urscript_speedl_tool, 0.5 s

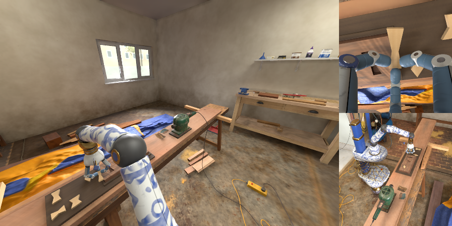R -382 540 438, 0 100 0, -99 0 -14, 16, tips 0 -17 133, 14 8 133, -13 7 132. Base. Head -49 23. Camera 685, 0 39 92, 100 0 0

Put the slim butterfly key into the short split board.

speedl(in_tool([-0.026, -0.034, 0.005, 0.00, -0.01, -0.40]), a=5)
rq_move(253)
set_thumb([0.000, 0.002, -0.002])
set_index([-0.001, -0.002, -0.002])
set_middle([0.000, 0.000, 0.000])
set_base([0.000, 0.000, 0.000])
set_head([0.00, 0.00])
